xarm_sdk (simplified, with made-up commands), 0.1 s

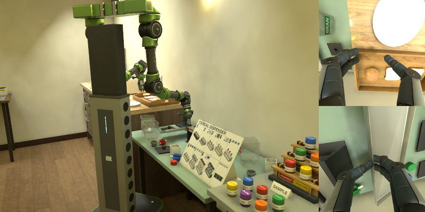R 372 -352 832, 12 12 -99, 65 74 17, 0, tips 0 -5 142, 12 8 147, -12 8 147. L 607 176 1070, 0 0 -100, 66 75 0, 57, tips 0 38 146, 12 -37 147, -12 -37 147. Base. Camera -1669 -1146 1494, 87 44 -22, 44 -90 -4
right.set_servo_cartesian([372.3, -351.9, 831.7, 170.3, 0.5, 138.7])
right.set_gripper_position(0)
right.move_thumb(0.0, -4.5, 141.8)
right.move_index(11.5, 7.7, 146.8)
right.move_middle(-11.5, 7.9, 146.8)
left.set_servo_cartesian([606.5, 175.7, 1069.9, -180.0, 0.1, 138.6])
left.set_gripper_position(386)
left.move_thumb(0.0, 37.7, 145.5)
left.move_index(11.5, -36.7, 146.6)
left.move_middle(-11.5, -36.7, 146.6)
base.move(0.0, 0.0, 0.0)

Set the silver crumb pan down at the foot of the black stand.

right.set_servo_cartesian([359.8, -372.7, 894.2, 167.2, -3.0, 132.8])
right.set_gripper_position(1)
right.move_thumb(0.0, 27.5, 116.8)
right.move_index(11.5, -27.8, 122.4)
right.move_middle(-11.5, -27.6, 122.4)
left.set_servo_cartesian([607.0, 175.8, 1069.8, -180.0, 0.0, 138.6])
left.set_gripper_position(389)
left.move_thumb(0.0, 37.5, 146.1)
left.move_index(11.5, -37.0, 146.9)
left.move_middle(-11.5, -37.0, 146.9)
base.move(0.1, 0.1, 0.0)
